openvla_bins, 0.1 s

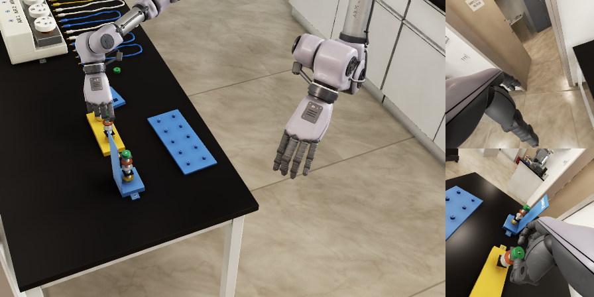R -360 -102 1724, -7 70 71, 29 70 -66, 17, tips 15 24 108, 23 68 110, 5 44 74, -11 40 66, -27 38 59. L 157 9 1237, -5 71 70, 55 -57 62, 96, tips 15 12 123, 26 -105 124, 5 -106 125, -16 -106 122, -40 -102 103. Base. Camera 1285, 5 -71 -70

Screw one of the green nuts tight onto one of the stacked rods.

129 128 128 130 97 99 45 128 128 128 128 128 128 128 128 128 128 128 128 128 128 128 128 128 128 128 128 128 255 128 128 128 128 128 128 128 128 128 128 128 128 128 128 128 128 128 128
